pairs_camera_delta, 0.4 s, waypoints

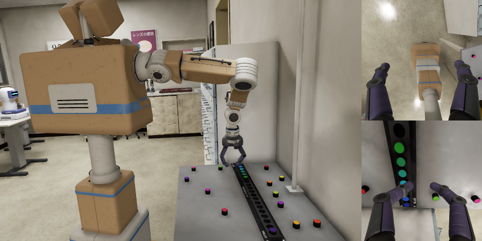R 239 200 1131, 7 95 32, -100 5 4, 33, tips 0 -25 146, 0 24 147. L -266 -100 1372, 6 97 22, 96 1 -29, 126, tips 0 75 146, 0 -74 147. Base. Camera 523, -6 -97 -22

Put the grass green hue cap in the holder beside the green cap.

R: position x=-41 y=-6 z=+66 rotation rx=+1.2 ry=-0.2 rz=+0.1 grip=+1 thumb thumb_x=+0 thumb_y=+0 thumb_z=+0 index index_x=+0 index_y=+0 index_z=+1 | L: position x=+0 y=+0 z=+0 | base forward=+0 left=+0 turn_left=+0.0
